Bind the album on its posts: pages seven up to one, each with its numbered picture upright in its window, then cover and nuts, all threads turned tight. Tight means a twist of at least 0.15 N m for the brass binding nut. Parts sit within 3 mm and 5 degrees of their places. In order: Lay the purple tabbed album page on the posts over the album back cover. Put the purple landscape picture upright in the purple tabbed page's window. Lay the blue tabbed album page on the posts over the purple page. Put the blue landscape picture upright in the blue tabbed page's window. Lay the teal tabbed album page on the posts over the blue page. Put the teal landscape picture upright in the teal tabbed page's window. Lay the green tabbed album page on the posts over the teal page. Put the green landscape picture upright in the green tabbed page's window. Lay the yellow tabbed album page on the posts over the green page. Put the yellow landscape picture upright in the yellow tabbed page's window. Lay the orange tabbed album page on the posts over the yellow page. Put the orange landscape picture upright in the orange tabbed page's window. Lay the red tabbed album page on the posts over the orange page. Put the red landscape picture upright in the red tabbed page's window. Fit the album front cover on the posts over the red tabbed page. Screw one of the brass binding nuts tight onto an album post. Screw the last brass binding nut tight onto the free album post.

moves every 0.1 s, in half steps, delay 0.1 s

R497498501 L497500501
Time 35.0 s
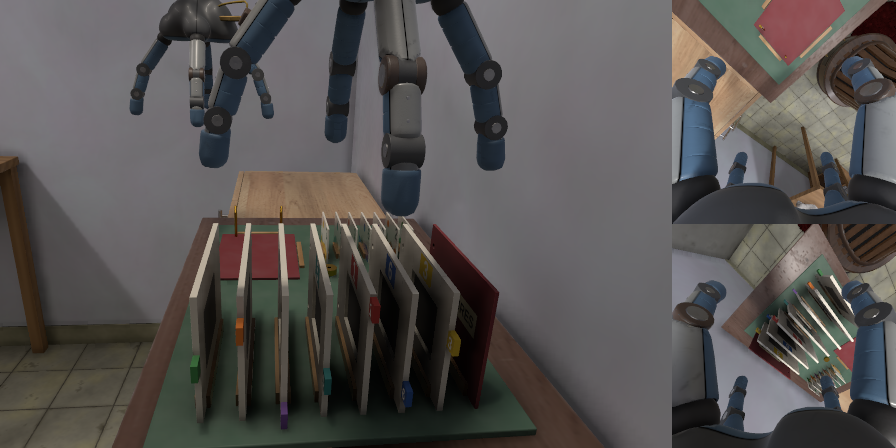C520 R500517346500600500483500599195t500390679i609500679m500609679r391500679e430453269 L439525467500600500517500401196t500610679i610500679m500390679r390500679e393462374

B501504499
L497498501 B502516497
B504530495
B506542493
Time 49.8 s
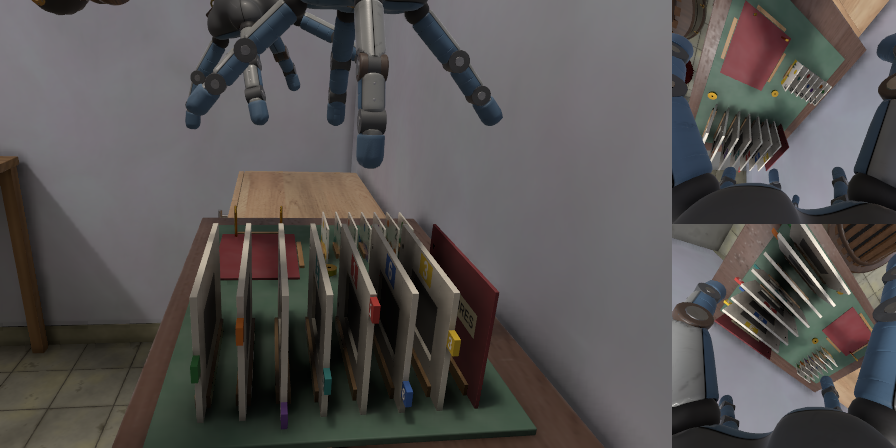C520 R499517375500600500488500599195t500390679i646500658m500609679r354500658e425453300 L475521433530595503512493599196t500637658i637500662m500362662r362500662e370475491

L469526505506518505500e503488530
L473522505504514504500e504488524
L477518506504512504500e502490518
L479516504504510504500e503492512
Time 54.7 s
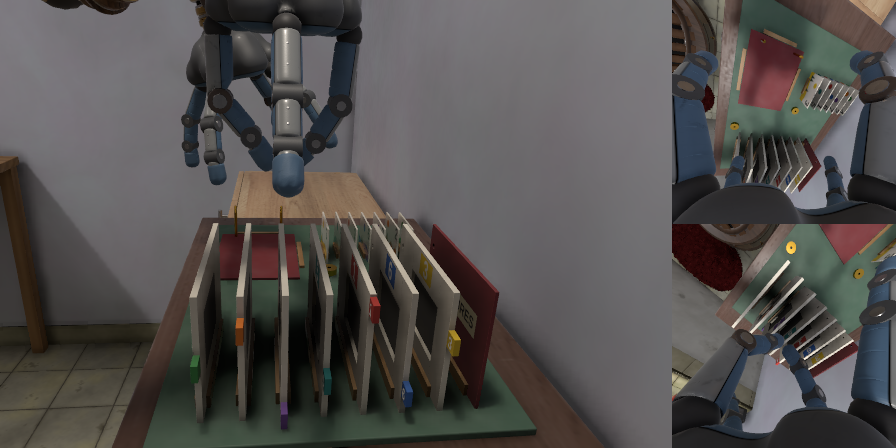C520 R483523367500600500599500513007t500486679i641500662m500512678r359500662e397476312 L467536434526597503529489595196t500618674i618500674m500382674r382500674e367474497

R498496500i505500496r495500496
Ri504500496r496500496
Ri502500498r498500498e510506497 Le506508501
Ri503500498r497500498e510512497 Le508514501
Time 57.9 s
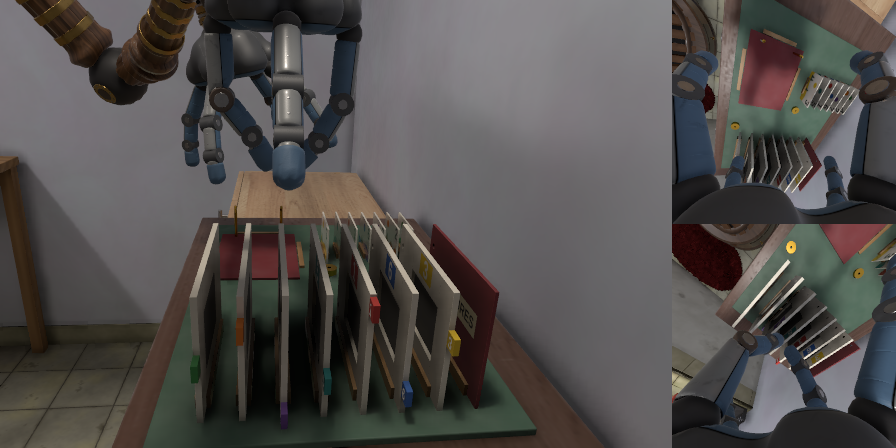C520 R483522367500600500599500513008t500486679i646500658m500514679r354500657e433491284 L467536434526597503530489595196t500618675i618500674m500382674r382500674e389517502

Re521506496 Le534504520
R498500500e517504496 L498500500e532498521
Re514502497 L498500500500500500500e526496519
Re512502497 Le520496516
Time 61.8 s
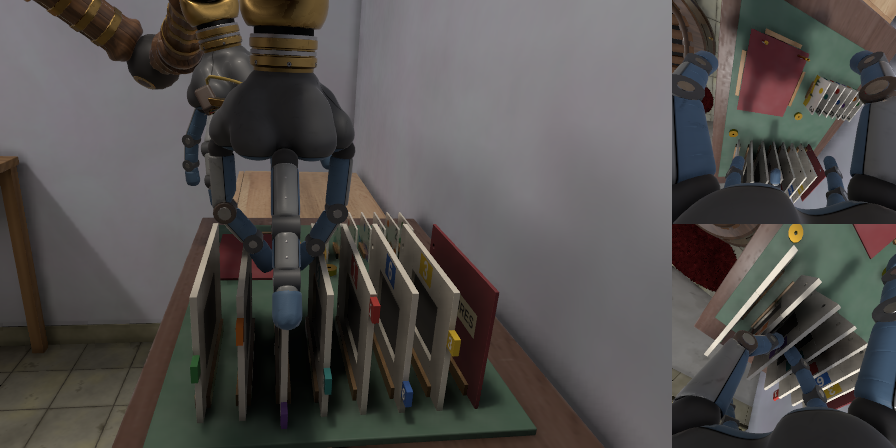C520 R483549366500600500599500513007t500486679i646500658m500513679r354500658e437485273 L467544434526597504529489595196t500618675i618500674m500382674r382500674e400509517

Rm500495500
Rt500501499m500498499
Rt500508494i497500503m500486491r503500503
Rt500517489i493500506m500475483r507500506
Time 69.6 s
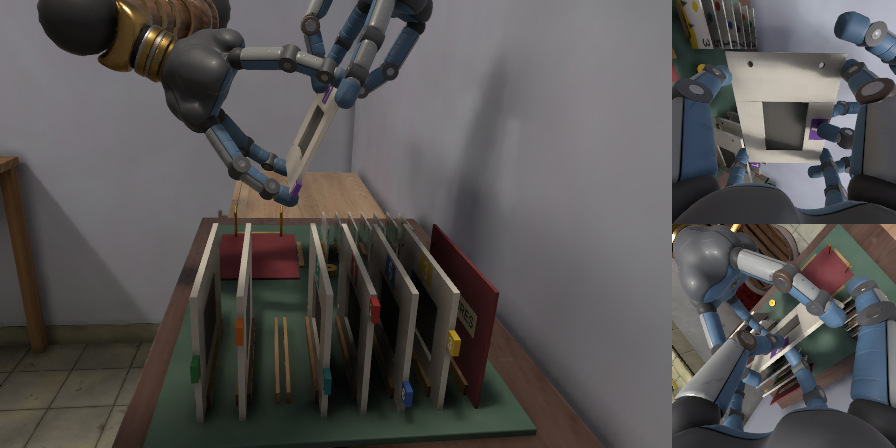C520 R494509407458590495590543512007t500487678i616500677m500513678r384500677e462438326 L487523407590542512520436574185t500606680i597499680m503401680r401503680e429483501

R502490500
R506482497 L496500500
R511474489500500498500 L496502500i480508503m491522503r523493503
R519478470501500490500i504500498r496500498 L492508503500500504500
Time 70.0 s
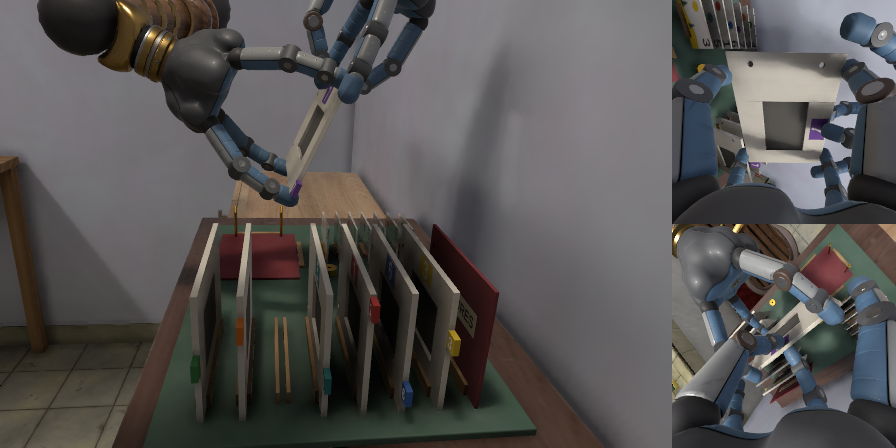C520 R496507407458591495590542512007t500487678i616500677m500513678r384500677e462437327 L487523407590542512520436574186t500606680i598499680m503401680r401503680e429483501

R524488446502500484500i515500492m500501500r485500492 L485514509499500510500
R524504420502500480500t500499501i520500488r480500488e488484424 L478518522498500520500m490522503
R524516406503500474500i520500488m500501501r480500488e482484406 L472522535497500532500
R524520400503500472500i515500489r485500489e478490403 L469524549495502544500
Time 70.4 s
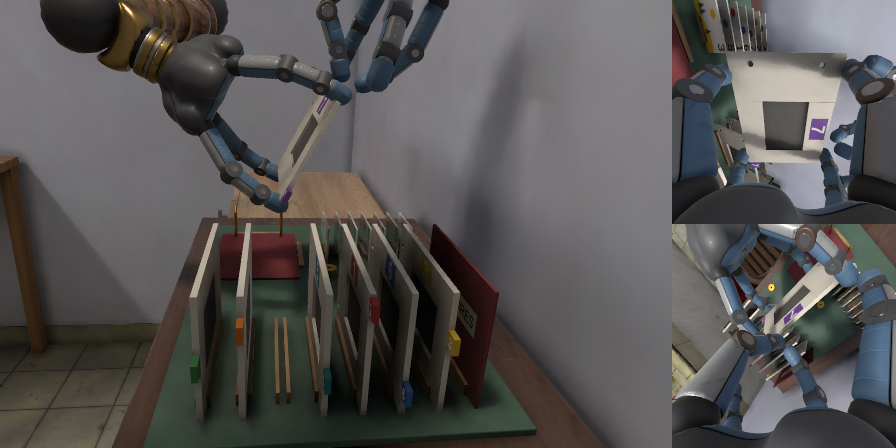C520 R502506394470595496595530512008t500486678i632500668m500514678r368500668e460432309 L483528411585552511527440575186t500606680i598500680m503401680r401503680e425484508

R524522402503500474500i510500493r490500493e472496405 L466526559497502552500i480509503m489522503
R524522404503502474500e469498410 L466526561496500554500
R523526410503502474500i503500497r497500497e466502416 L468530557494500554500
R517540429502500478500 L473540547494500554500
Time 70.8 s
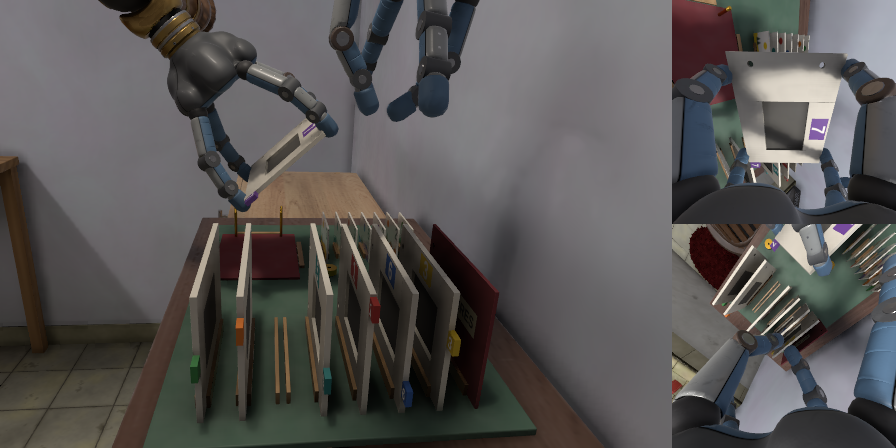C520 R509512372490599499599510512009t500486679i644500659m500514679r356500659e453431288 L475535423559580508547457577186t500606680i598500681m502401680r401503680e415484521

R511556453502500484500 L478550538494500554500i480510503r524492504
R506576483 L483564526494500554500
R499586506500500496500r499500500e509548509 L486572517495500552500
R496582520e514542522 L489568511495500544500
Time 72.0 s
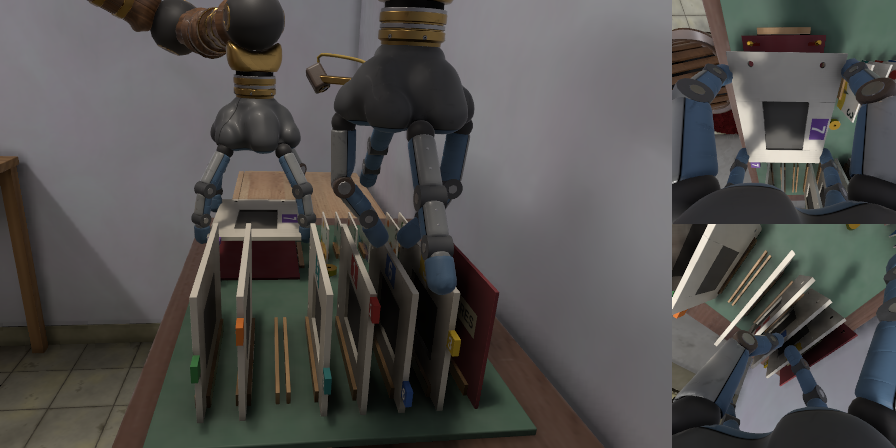C520 R512542369500600500599500512009t500486679i645500657m500514679r354500657e453446286 L467561431501600500562500579186t500606680i598500681m502401680r400503680e412491520

hold
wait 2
R498504500 L497500506500498500500
R498512500 L497502512502498502500
R498520502 L494504517502498502500
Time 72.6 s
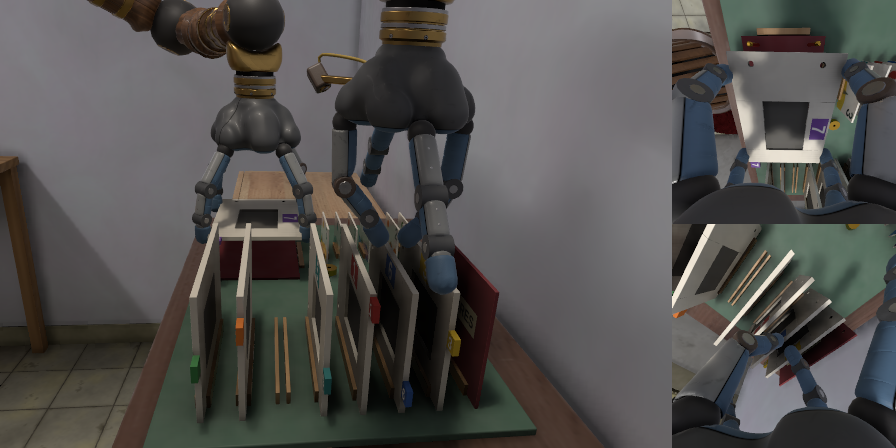C520 R512543369500600500599500512009t500486679i645500657m500514679r354500657e453447286 L467561432500600500561500579186t500607679i598500681m502401680r400503680e411491520

R498522502 L494504519500496502500
R498520500 L496506516t500486503m486520502
R498516500 L497508512
L497510506
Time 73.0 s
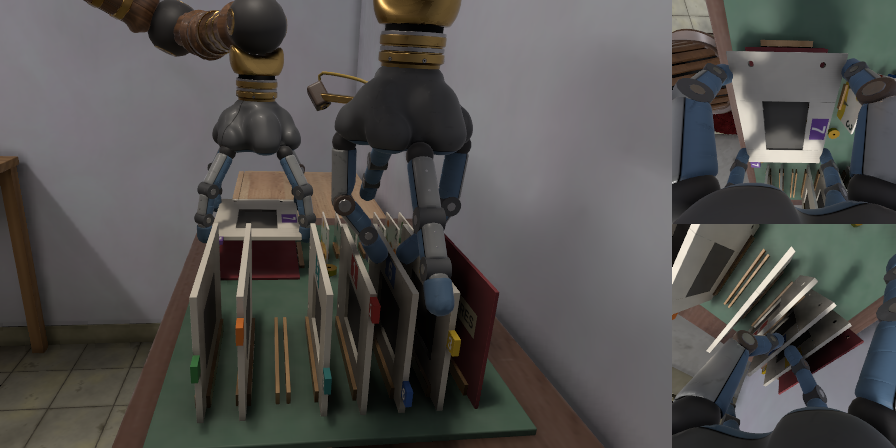C520 R512547370500600500599500512009t500486679i645500657m500514679r354500657e453450287 L466563435499600500560501580186t500607679i598500681m502401680r400503680e409492522

R496502500 L498514502
L498514500
L498514500
L498510500
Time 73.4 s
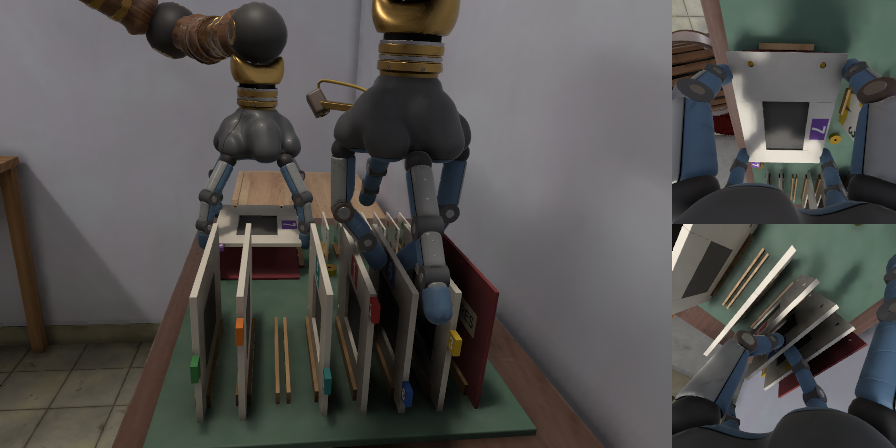C520 R512548370500600500599500512009t500486679i645500657m500514679r354500657e453451287 L466566436499600500560501580186t500607679i598500681m502401680r400503680e408494522

R498500500 L496506500
hold
L498500500
hold
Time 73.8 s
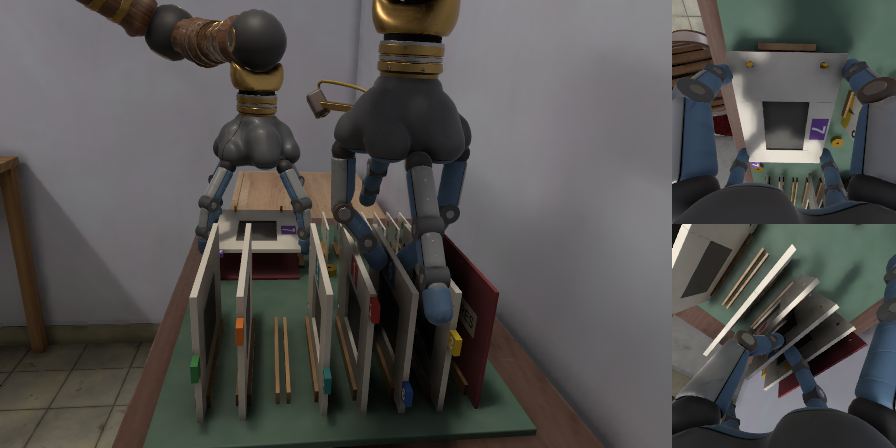C520 R512549370500600500599500512008t500486679i645500657m500514679r354500657e453451287 L466568436499600500560500580186t500607679i598500681m502401680r400503680e408494522

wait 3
Rm500501500 L498496500
L498496498t500485504i483512502r525489503
hold
hold
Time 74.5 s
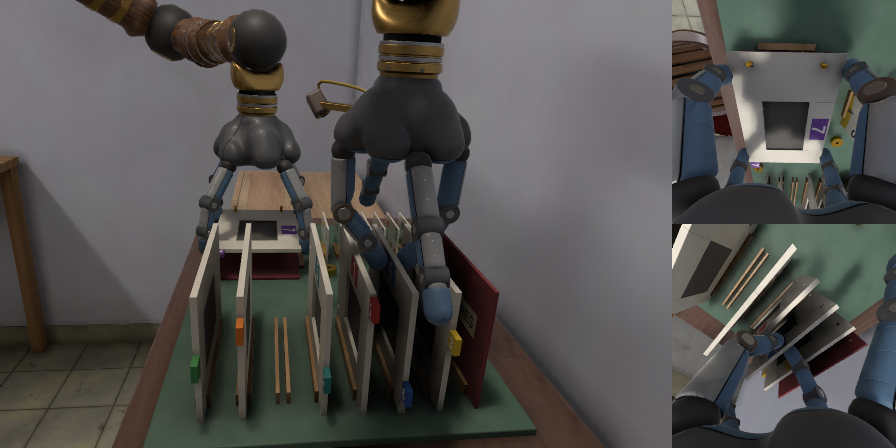C520 R512549370500600500599500512008t500486679i645500657m500514679r354500657e453451287 L466568436499600500560501580186t500606679i598500681m502401680r400503680e408494522

hold
Rt500505500m500496500 L498506500
L498516500
Rt500505500m500495500 L498526500
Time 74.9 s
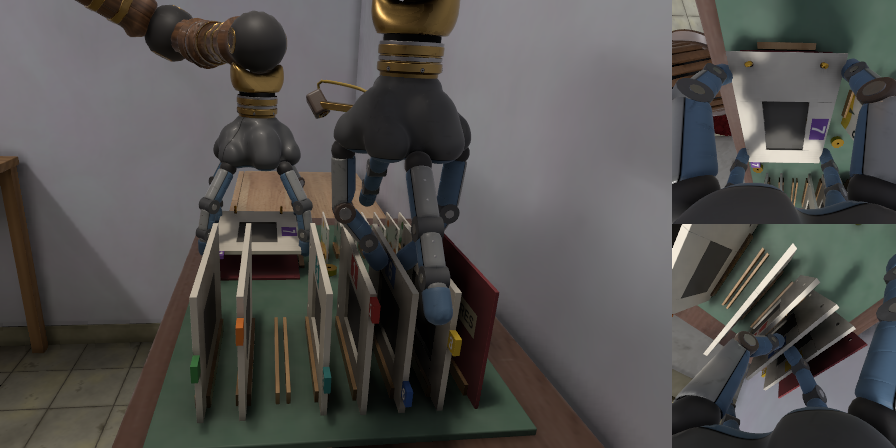C520 R512549370500600500599500512004t500489679i645500657m500512679r354500657e453451287 L466569436499600500560501580186t500606679i598500681m502401680r400503680e408495521

Rt500504498m500494497 L498530502
Rt500512492i497500503m500482488r503500503 L498524502
Rt500519486i494500505m500472479r507500506 L498514500
Rt500521485i492500506m500470477r508500507
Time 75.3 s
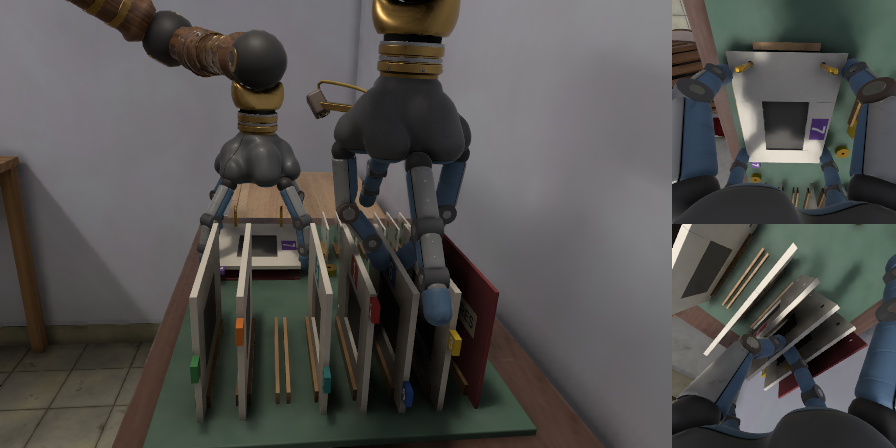C520 R512549370500600500599500512000t500491678i643500660m500510678r357500660e453451287 L466575436499600500560501580186t500606679i598500681m502401680r400503680e407498521

Rt500521486i492500506m500470478r508500506 L498500500
Ri492500506r508500506
Ri492500505r508500506
R498496500i492500505r508500505 Lt500490503i487509502m496516503r518491503
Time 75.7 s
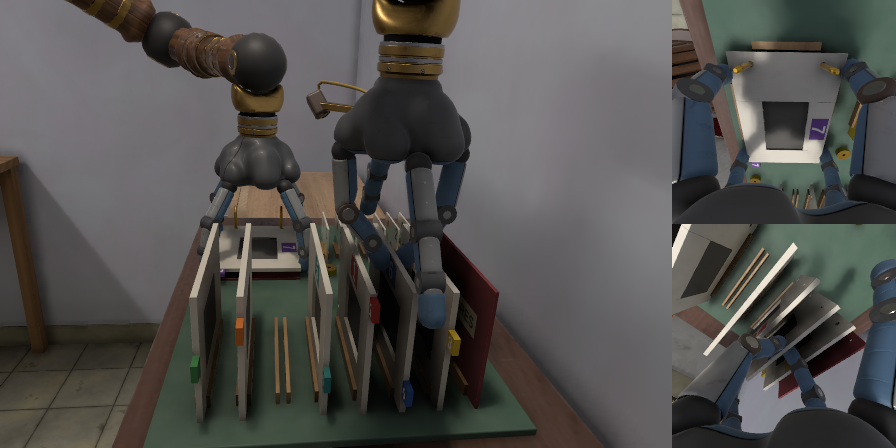C520 R512549370500600500599500512000t500491678i633500667m500510678r366500668e453451287 L466575436499600500560501580186t500606679i598500681m502401680r400503680e407498521

R498490500i492500505r507500505 L498500500t500496501i496503501m497505501r506497501
R498480500i493500504r504500502e503486506 Lt500501500i501500500m500499500r499500500
R498464500i493500504r504500502 L498498500t500501500i501500500m498499500r498500500
R498444500i493500504r500500499 L496492500t500502500i501501500m499498500r498500500
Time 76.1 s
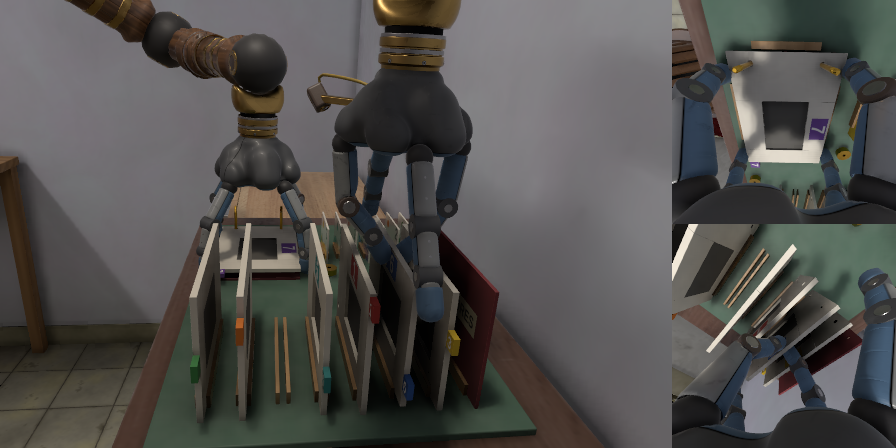C520 R512545370500600500599500512000t500491678i624500672m500510678r376500674e453447287 L467575436499600500560501580190t500608679i600499680m503400680r398503680e407498521

R496424500 L496476500t500502500i502501500m499498500r498499500
R496410502i494500503e502454504 L498456500t500504499i506501500m498493500r494499500
R498402500e500448504 L502436500500498500500t500508496i514501496m498486496r488498496
R498400500500500502500e499452506 L508424503500494498500t500508495i514500494m498487495r488498495e519464506
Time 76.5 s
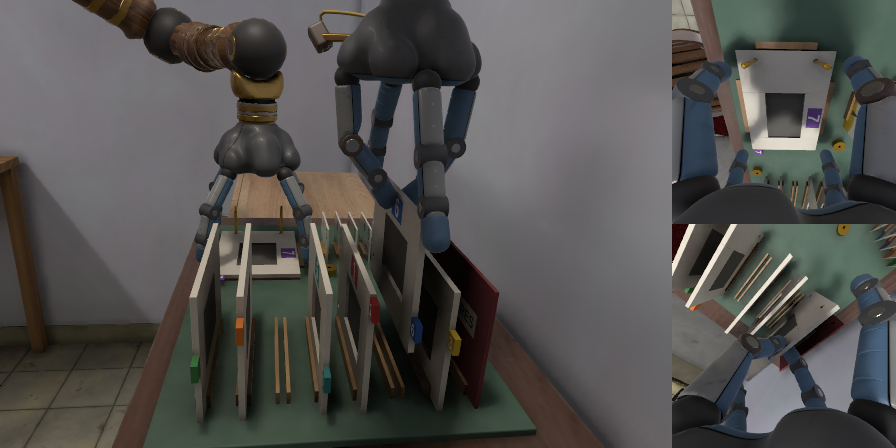C520 R512526370500600500599500512000t500491678i617500676m500510678r378500675e452437285 L467567436499600500559500581196t500613678i607500680m501392679r392502679e408494522

R494410499499500508500e501458512 L523432506498482496500r491498496
R486426499499500514500 L539450510499470494500t500501499
R478450500495500526500 L555466512497460490500i503500499m500498499
R470472497494500540500 L565476513497456488500r499500499
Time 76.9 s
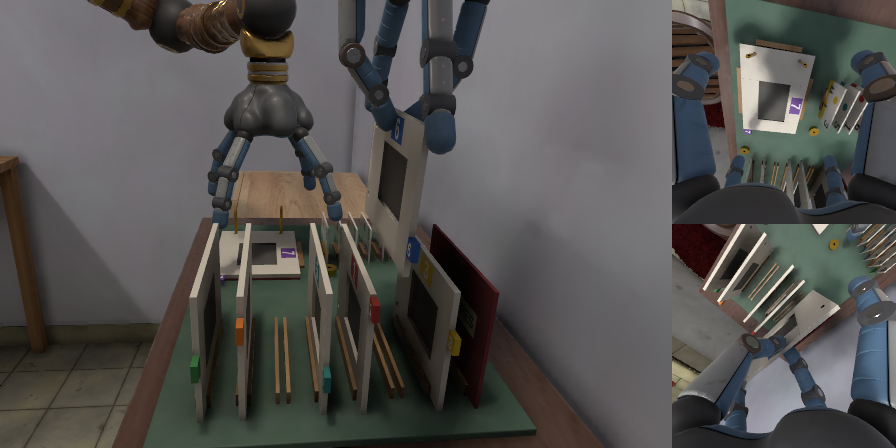C520 R509510369490599498599510512000t500491678i616500676m500510678r378500675e452430287 L475555438505600499541499591196t500618674i617500674m500383675r383500675e410490522

R466488499495500546500 L567480515497454488500
R466494499496500542500 L567480515497452486500
R472496497497500530500e518518542 L565480513497454486500e514498483
R480498498498500518500 L559480512497456488500e516494482
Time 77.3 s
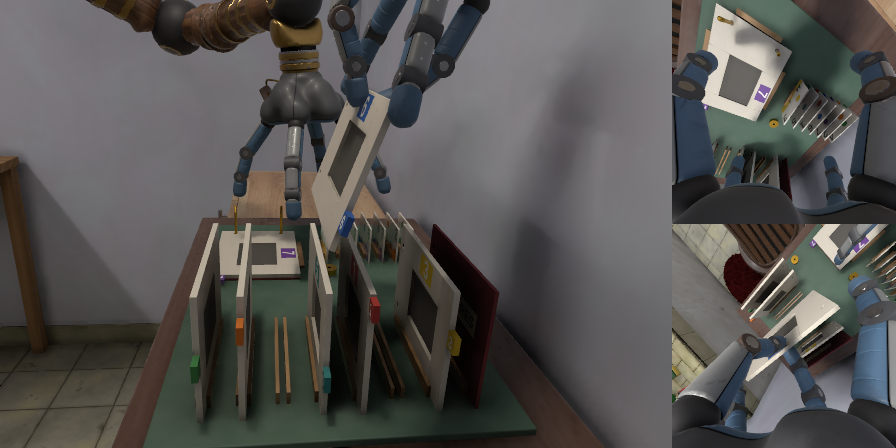C520 R502508369462592496592539512000t500491678i616500676m500510678r378500675e456434296 L491551441514599501506499600196t500618674i618500674m500383675r382500674e413491519

R490496499497500508500 L545482509497466490500
L528488505499480492500
L514494503501490494500
hold
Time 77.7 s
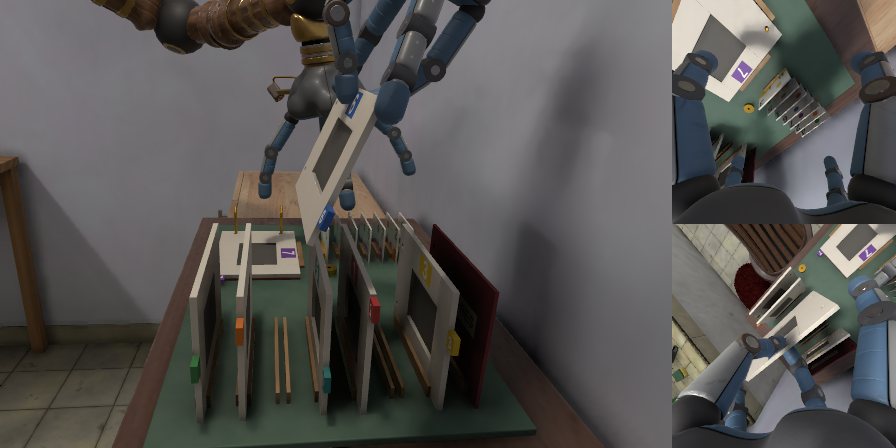C520 R501508368459591494590542511000t500491678i616500676m500510678r378500675e457434297 L499548443518598503487500599196t500618674i618500674m500383675r382500674e415490517

hold
hold
Lt500492504i496499502m500504502r504500503
Lt500459515i477498510m499522510r516499508
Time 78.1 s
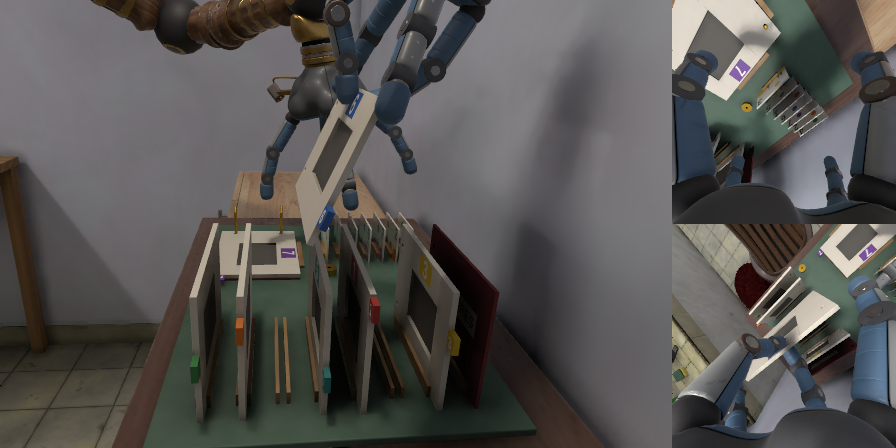C520 R501508368459591494590542511000t500491678i616500676m500510678r378500675e457434297 L499548443519598503487500599196t500616675i617500675m500383675r383500675e415491517

Lt500420515i451497516m499549516r553497516
Lt500393497i429496513m499571513r573497514
Lt500396471i437496506m500566505r565497507
Lt500437472m500540500
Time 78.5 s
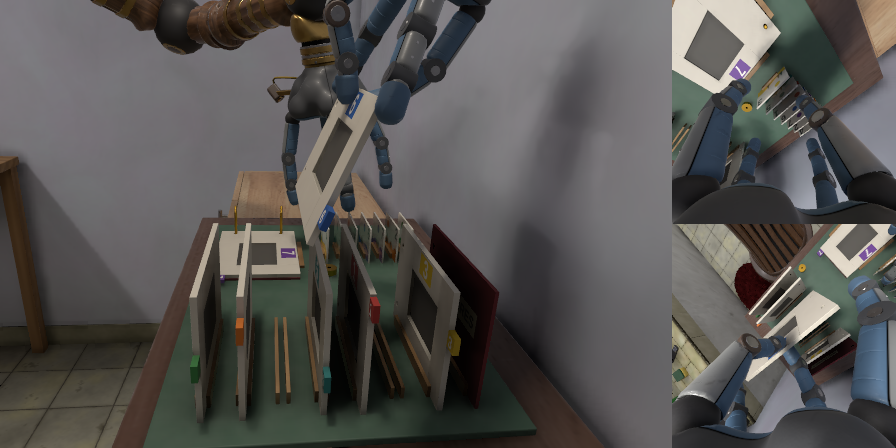C520 R501508368459591494590542511000t500491678i616500676m500510678r378500675e457434297 L499548443519598503487500599034t500502680i552496692m499449692r448497692e414491517

Li483499499m500516499r517499498
Lt500496497i493500498m500505498r506500498
Lt500506505i489502490m500513489r512501490
Lt500513509i492504470m500508470r507503471
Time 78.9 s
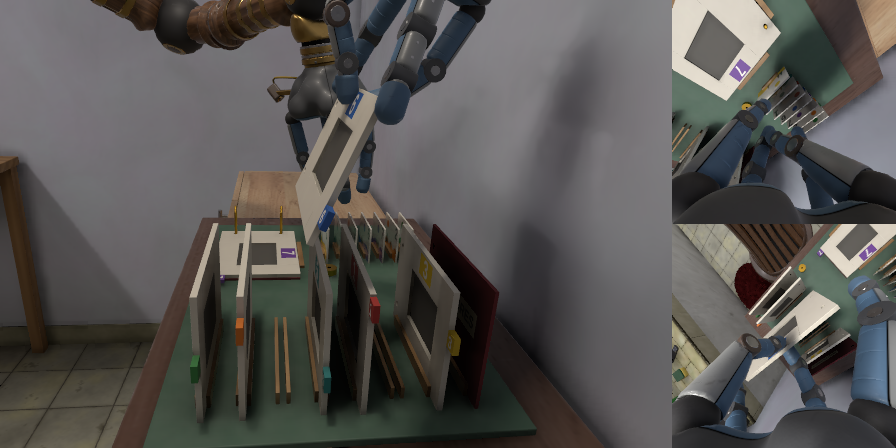C520 R501508368459591494590542511000t500491678i616500676m500510678r378500675e457434297 L499548443519598503487500599000t500478665i530495688m499470687r470497687e414491517

Lt500518511i497505452m501498451r498503451
Lt500522513i509503455m501495456r490502458
Lt500521513i513501473m501501464
Lt500508504i509500490m500496491r494501493
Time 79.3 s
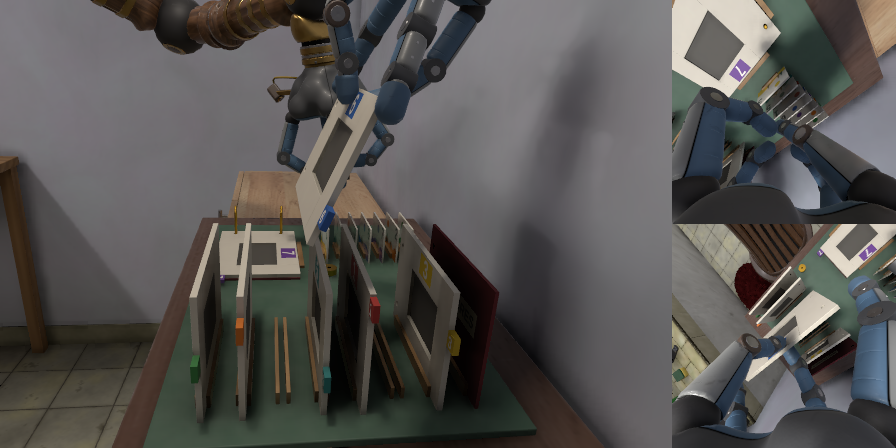C520 R501508368459591494590542511000t500491678i616500676m500510678r378500675e457434297 L499548443519598503487500599011t500498678i530500635m500468638r469499638e414491517

Li505500497m500497496r496501496
Lt500501501m500499497r498500496
Lt500510504m500505502
Lm500505502r500500498
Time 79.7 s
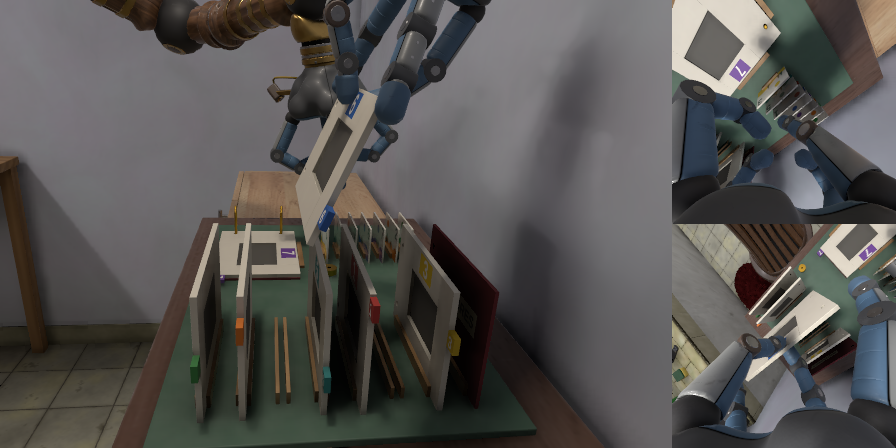C520 R501508368459591494590542511000t500491678i616500676m500510678r378500675e457434297 L499548443519598503487500599016t500502679i534500632m500467634r466500633e414491517

Lt500510504
Lt500510503m500501503
Lt500510503
Lt500510503m500500504
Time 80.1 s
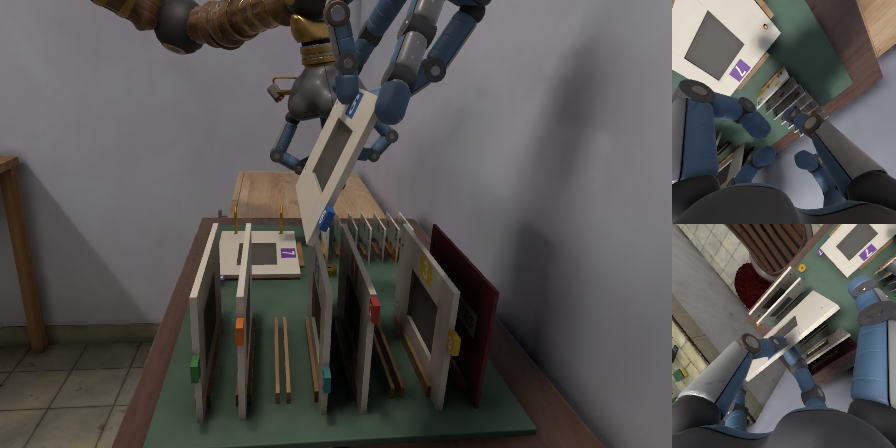C520 R501508368459591494590542511000t500491678i616500676m500510678r378500675e457434297 L499548443519598503487500599027t500516684i534500632m500470638r466500632e414491517

Lt500510502m500500504
Lt500510502m500499504
Lt500510502m500499504
Lt500510501m500499504
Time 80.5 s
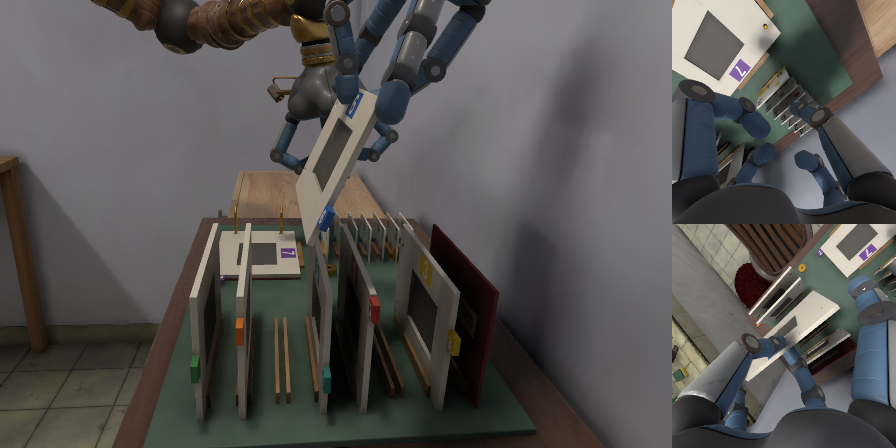C520 R501508368459591494590542511000t500491678i616500676m500510678r378500675e457434297 L499548443519598503487500599040t500529687i534500632m500470643r466500632e414491517

Lt500511501m500499504
Lt500511501m500498504
Lt500510500m500498504
L504500500t500515500m500497505
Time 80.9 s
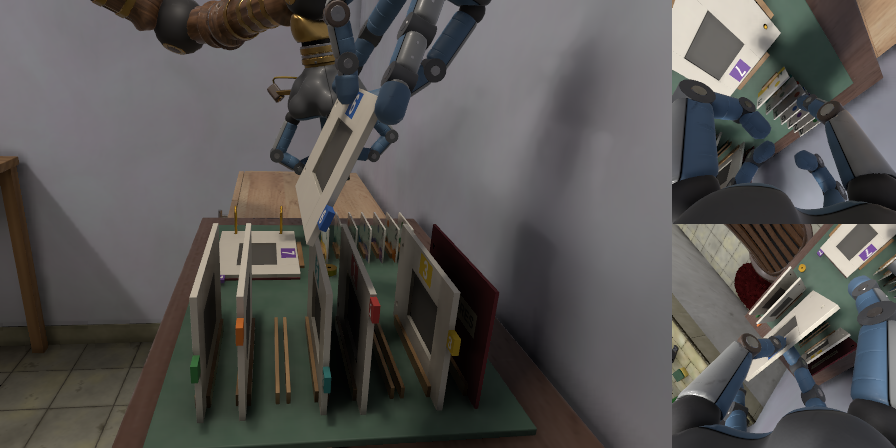C520 R501508368459591494590542511000t500491678i616500676m500510678r378500675e457434297 L499548443519598503487500599056t500543688i534500632m500468649r466500632e414491517

L514504501t500515499m500497505
L532510503t500515499m500497505
L552518505t500514498m500497505
L560524506t500514497m500497505
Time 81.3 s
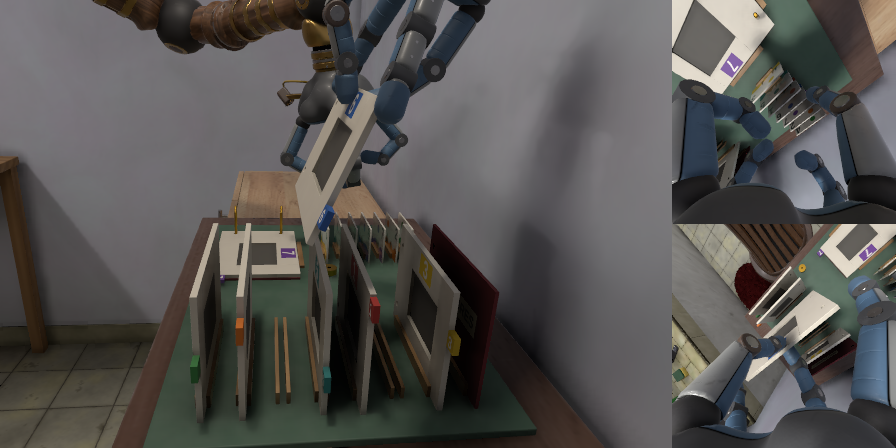C520 R501508368459591494590542511000t500491678i616500676m500510678r378500675e457434297 L506551444519598503487500599078t500562687i534500632m500464655r466500632e417490514

L558528506t500513497m500497505
L544526506t500506497m500497505
L524524502t500499498m500497505
L510520501t500495498m500497504e507502489
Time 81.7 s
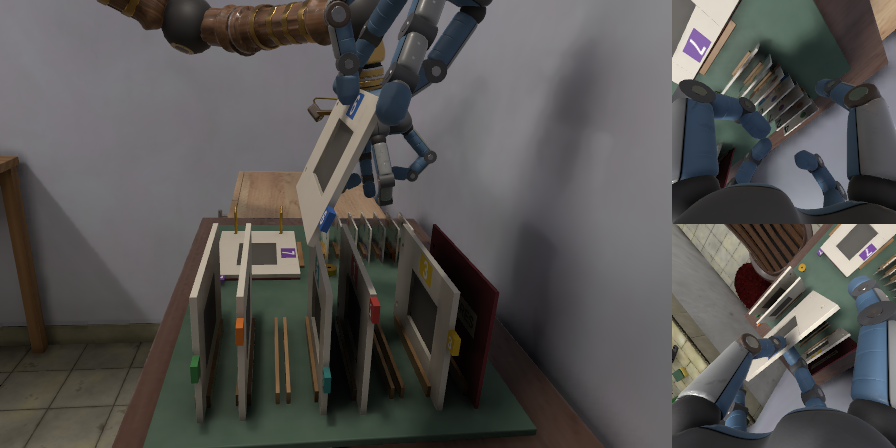C520 R501508368459591494590542511000t500491678i616500676m500510678r378500675e457434297 L516557445518598503487500599093t500572683i534500632m500460662r466500632e421490509

R496498500 L500514500t500493498m500496504
L498504502t500493497m500496504
L498500500t500493497m500496504
Lm500496504
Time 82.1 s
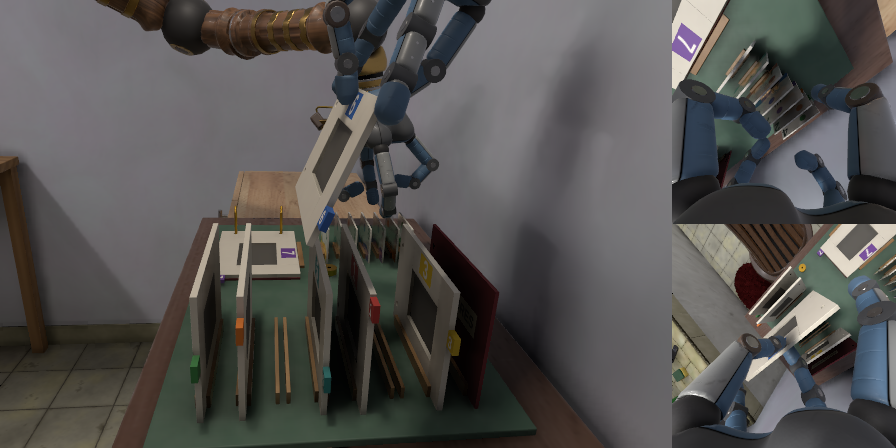C520 R501508368459591494590542511000t500491678i616500676m500510678r378500675e457434297 L517559445519598503487500599088t500562680i534500632m500455667r466500632e421491509

Lm500496504
Lm500496504
Lm500495504
Lm500495504
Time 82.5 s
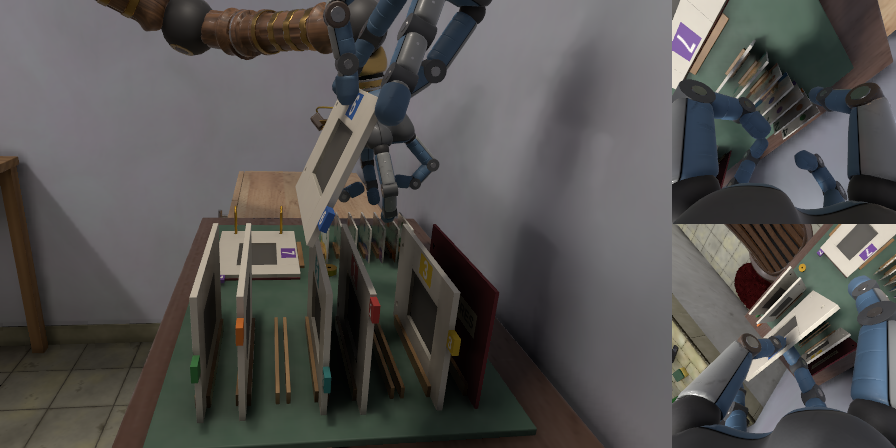C520 R501508368459591494590542511000t500491678i616500676m500510678r378500675e457434297 L517560445519598503487500599091t500560679i534500632m500449672r466500632e421491509

Lm500498501
L498500500m500498501
L498502500m500498501
L498506500m500498501
L496506500m500498501
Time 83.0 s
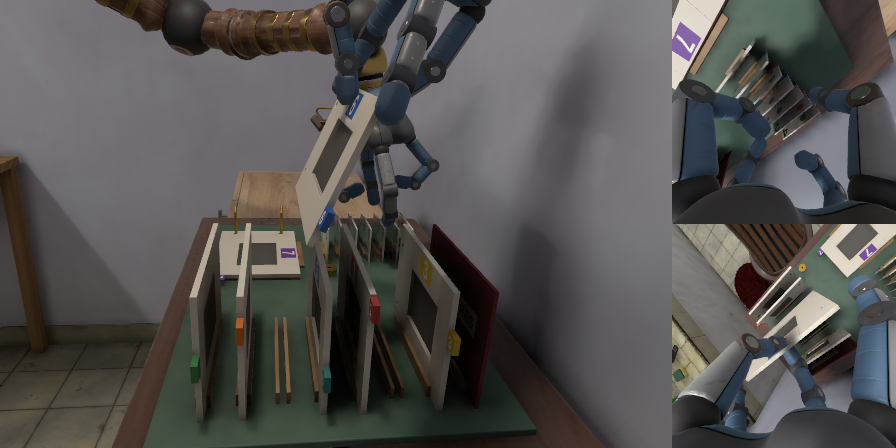C520 R501508368459591494590542511000t500491678i616500676m500510678r378500675e457434297 L517560445519598503487500599095t500560679i534500632m500446674r466500632e421491508

L496506500
L498508502m500499501
L498512502m500499501
L496514500m500499501
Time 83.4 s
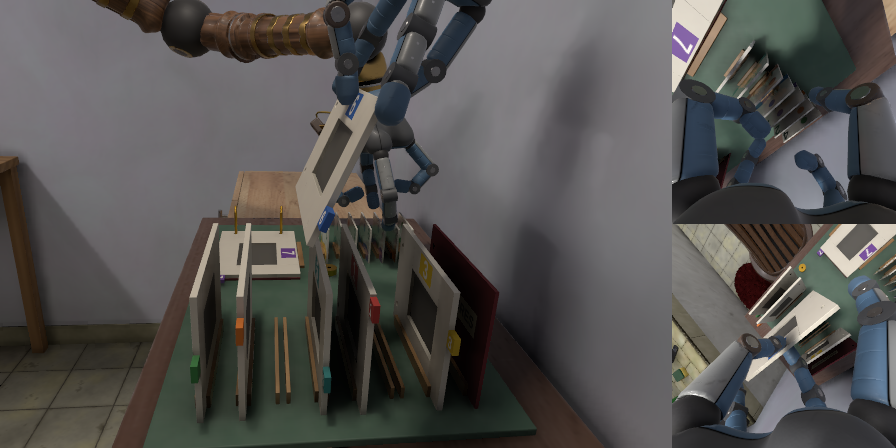C520 R501508368459591494590542511000t500491678i616500676m500510678r378500675e457434297 L517562446519598503487500599097t500560679i534500632m500444675r466500632e421492508

L496518500m500498501
L498516500
L498512500m500498501
L498506500
